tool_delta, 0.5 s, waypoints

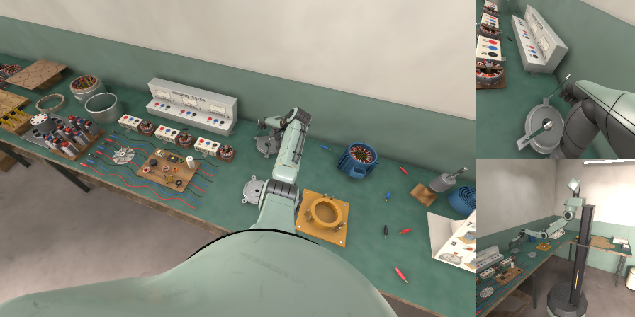R 153 781 672, -3 100 -4, -36 2 93, 115, tips 20 -27 139, 27 139 140, 5 140 141, -16 140 137. Base. Head 19 54. Camera 848, 0 81 58, 100 0 0

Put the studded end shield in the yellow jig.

R498501553500500500500t500500500i500500500m500500500r500500499 B500500500 E499500
